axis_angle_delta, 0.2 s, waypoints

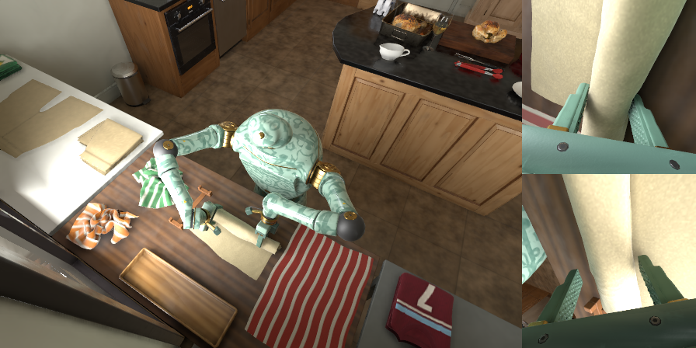R 465 -111 840, -57 0 -82, 82 -1 -57, 68. L 464 119 831, 38 0 -93, -93 2 -38, 47. Base. Camera 857 311 1920, -51 -27 -81, -49 87 2

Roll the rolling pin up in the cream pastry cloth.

right position: 0.4 -0.1 0.7; rotation: 0.03 -1.00 0.06 5.1; gripper: 7.3
left position: 0.2 0.0 0.0; rotation: -0.03 1.00 0.00 5.3; gripper: 3.7
base: 0.0 0.0 0.0
